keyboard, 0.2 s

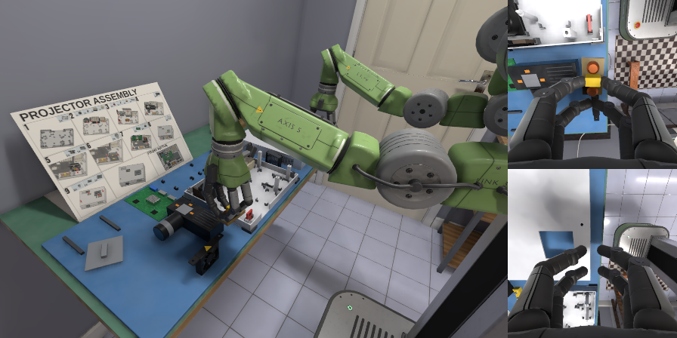R 262 377 879, -1 100 0, 86 0 -51, 14, tips 18 -15 146, 18 15 146, -18 16 146, -18 -15 146. L -38 387 432, -1 100 -1, 79 0 -62, 17, tips 19 17 147, 18 -16 146, -18 -7 142, -18 6 143. Base. Camera 506, 3 53 85, 100 -6 0

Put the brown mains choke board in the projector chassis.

L> d28 r1 w46 q1 x15
